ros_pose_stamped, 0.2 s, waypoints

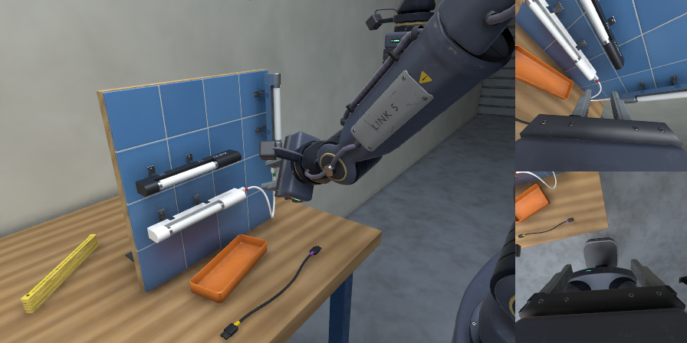R 375 -34 355, 0 0 -100, 0 -100 0, 110. L 496 231 227, 90 -12 -43, 30 -55 78, 36. Camera 40 627 469, 73 -58 -36, -64 -77 -5
right_pose: {position: {x: 0.3754, y: -0.0343, z: 0.3554}, orientation: {x: 1.000, y: 0.000, z: 0.000, w: 0.000}}
right_gripper: {position: 0.1100}
left_pose: {position: {x: 0.4959, y: 0.2308, z: 0.2267}, orientation: {x: 0.759, y: 0.369, z: 0.446, w: 0.297}}
left_gripper: {position: 0.0364}

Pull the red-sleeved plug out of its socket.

left_pose: {position: {x: 0.5078, y: 0.2249, z: 0.2097}, orientation: {x: 0.708, y: 0.411, z: 0.466, w: 0.336}}
